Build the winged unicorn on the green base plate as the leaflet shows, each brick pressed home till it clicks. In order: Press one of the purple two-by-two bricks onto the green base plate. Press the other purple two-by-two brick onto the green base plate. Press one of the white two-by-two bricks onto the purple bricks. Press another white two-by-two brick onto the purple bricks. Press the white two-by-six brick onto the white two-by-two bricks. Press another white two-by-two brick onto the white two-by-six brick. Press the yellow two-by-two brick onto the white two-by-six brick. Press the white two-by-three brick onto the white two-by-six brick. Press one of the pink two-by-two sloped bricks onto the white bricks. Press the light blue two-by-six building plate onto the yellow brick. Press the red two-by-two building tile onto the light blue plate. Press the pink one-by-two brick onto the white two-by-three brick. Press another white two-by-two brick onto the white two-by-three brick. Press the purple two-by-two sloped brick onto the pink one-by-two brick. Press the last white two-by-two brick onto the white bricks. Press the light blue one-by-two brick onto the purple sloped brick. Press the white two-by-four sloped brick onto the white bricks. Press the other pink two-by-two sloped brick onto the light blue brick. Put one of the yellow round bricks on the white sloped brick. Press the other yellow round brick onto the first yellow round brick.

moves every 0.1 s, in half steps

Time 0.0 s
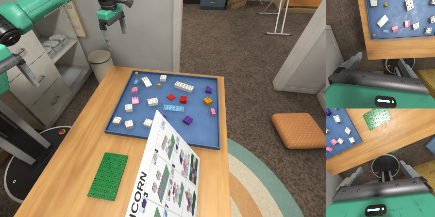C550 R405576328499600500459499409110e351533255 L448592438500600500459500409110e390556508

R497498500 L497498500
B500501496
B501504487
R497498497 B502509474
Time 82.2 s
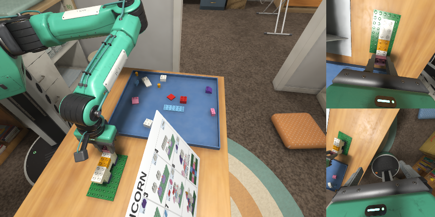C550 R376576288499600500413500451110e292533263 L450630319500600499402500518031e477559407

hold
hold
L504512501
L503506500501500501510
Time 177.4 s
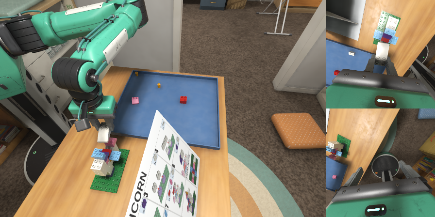C550 R376576288499600500413499451110e291532263 L452610325500600500400500504031e477558414

L480504389500516500500
L485510407497514500500
L492518435497510500500
L497522462
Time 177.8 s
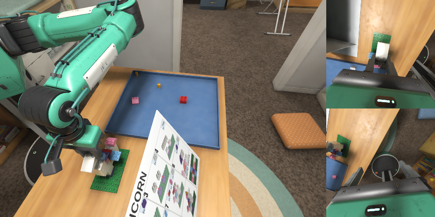C550 R376576288499600500413499451110e291532263 L448611304500600500401500514031e475555394

L501516482500502500500
hold
hold
hold
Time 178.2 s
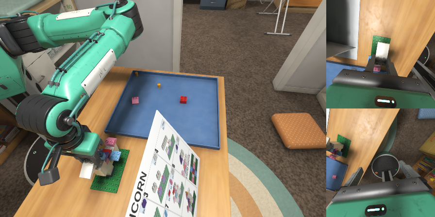C550 R376576288499600500413499451110e291532263 L447612302500600500401500515031e474556391

L503512503
L504522504
L504530504
L504534504
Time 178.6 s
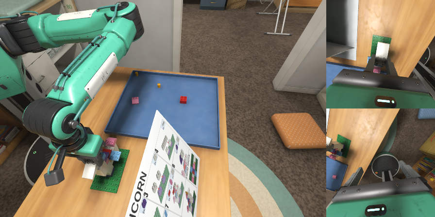C550 R376576288499600500413499451110e291532263 L448617303500600501401500515031e475557392

L504528504
L503518503
L503510503
hold
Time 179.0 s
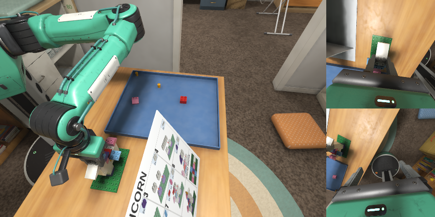C550 R376576288499600500413500451110e291532263 L448619304500600500401500515031e475559393

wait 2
L503512500
L503518500
L504522501
L506526503
